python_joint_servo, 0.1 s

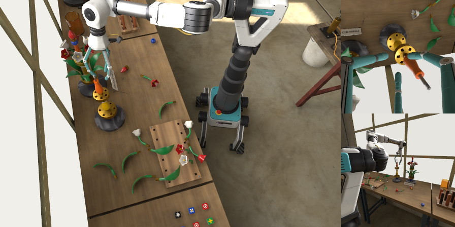R joints 121 9 90 101 77 82 82, 412 -682 321, 26 -6 -96, 94 -19 27, 49, tips 0 -31 200, 26 15 199, -27 16 199. Torso joints 402. Base. Camera 1117 -301 1289, -49 -5 -87, -12 99 1
arm.servo_j([2.112, 0.150, 1.564, 1.763, 1.350, 1.434, 1.426])
arm.gripper.move(0.049)
arm.move_thumb(0.000, -0.031, 0.200)
arm.move_index(0.026, 0.015, 0.199)
arm.move_middle(-0.027, 0.016, 0.199)
torso.move(0.402)
base.move(0.000, 0.000, 0.000)

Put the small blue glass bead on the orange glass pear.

arm.servo_j([2.176, 0.172, 1.524, 1.939, 1.327, 1.410, 1.196])
arm.gripper.move(0.045)
arm.move_thumb(0.000, -0.029, 0.199)
arm.move_index(0.023, 0.013, 0.198)
arm.move_middle(-0.023, 0.014, 0.198)
